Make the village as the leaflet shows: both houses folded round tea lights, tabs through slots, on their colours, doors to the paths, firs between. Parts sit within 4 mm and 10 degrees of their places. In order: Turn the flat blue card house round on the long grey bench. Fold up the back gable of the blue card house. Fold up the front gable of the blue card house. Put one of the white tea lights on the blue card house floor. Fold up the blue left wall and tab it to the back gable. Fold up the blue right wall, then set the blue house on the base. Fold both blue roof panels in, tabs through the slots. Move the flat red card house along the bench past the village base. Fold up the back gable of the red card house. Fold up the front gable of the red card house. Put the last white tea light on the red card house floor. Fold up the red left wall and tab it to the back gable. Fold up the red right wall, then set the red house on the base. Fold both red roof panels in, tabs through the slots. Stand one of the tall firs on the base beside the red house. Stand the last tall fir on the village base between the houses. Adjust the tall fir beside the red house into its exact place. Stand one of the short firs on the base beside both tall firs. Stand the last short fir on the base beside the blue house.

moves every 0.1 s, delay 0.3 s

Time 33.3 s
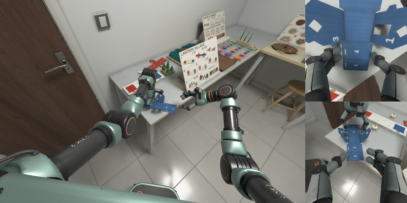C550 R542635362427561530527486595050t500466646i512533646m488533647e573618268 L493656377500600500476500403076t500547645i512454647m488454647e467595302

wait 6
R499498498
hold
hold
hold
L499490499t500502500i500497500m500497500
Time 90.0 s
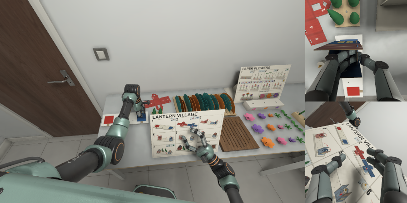C550 R547651317434475571556421524050t500466646i512533647m488533646e573627207 L477671365512599502499502400000t500507644i512495646m488496646e455616286

L499508499
L499511499498499500500
L499513499496499500500
L499509500496499500500
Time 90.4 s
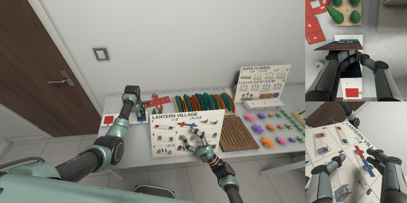C550 R547651317434475571556421524050t500466646i512533647m488533646e573627207 L477674365512599502502501400000t500507644i512495646m488496646e455616285

L499506500
L500503500499500499500
L500502499499501499500t500490495i500511495m500506498
Lt500496498i500504498m500502499
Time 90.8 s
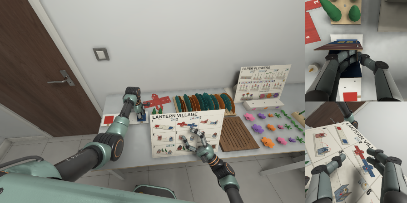C550 R547651317434475571556421524050t500466646i512533647m488533646e573627207 L477679365512599497503496400000t500507644i512495646m488496646e454614288

Lt500501500i500499500m500499500
Lt500502500i500498500m500498500
Lt500503500i500497500m500497500
Lt500504500i500496500m500496500
Lt500509500i500491500m500490500
